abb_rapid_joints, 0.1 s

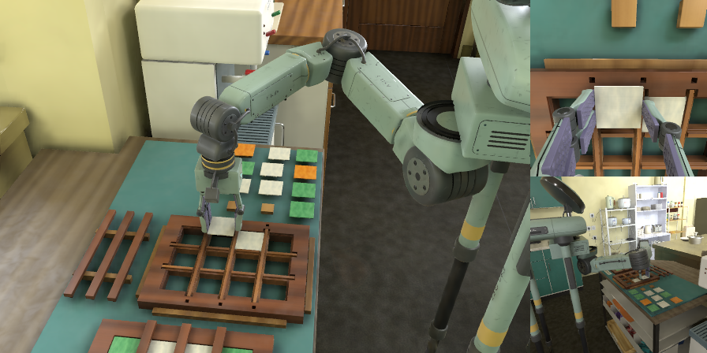R joints 59 101 -86 120 -78 88 -33, 639 13 824, 0 -1 -100, -100 -7 0, 54. Torso joints 583. Base. Camera 401 808 1557, 15 -79 -60, -98 -18 0
MoveAbsJ [59.3,101.5,-85.8,120.4,-78.0,88.1,-32.9], vmax, fine, tool0;
g_MoveTo 53.6;
Set_torso [583.2];
Set_base [0.0,0.0,0.0];

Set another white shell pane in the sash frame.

MoveAbsJ [57.0,101.4,-86.4,120.5,-78.3,87.4,-30.5], vmax, fine, tool0;
g_MoveTo 50.8;
Set_base [0.0,-0.1,0.0];
